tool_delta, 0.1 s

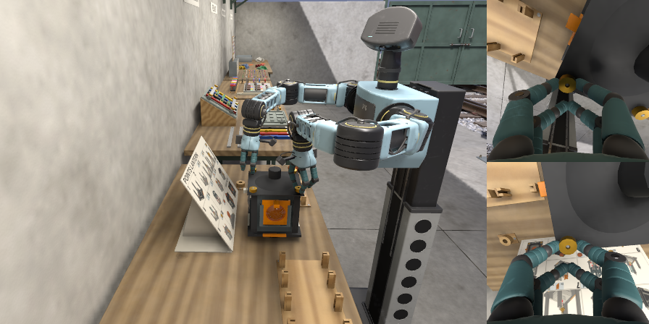R 16 479 1075, -8 100 1, -13 0 -99, 19, tips 18 -17 131, 19 18 131, -19 5 127, -19 -6 126. L 193 478 928, 9 100 2, -39 1 92, 18, tips 18 16 131, 19 -18 131, -19 -6 127, -19 6 127. Base. Camera 676, 0 39 92, 100 0 0

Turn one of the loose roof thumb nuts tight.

R500500500500500499485t500514495i499478491m500492496r500508496 L501500500499500499485t500487496i500521491m500508496r500492496 B500500500
